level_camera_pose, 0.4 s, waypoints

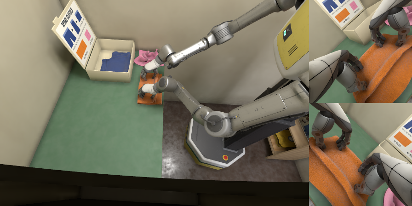R -5 848 695, -4 100 -1, -97 -4 -24, 40, tips 14 25 134, 24 81 136, 7 82 136, -11 80 131. L -14 848 545, -3 100 1, 94 4 -34, 41, tips 14 -24 134, 25 -81 136, 7 -81 135, -11 -81 131. Base. Camera 1654, 3 87 50, 100 -3 0
R499712424496600499403496476040t500500500i500500500m500500500r500500500 L497712386497600501594504466041t500500500i500500500m500500500r500500500 B500500500

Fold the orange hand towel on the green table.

R504712424497600499403497476042t499496500i501498500m500498499 L502712386497600501594503466042t500503501i500502499m500501501
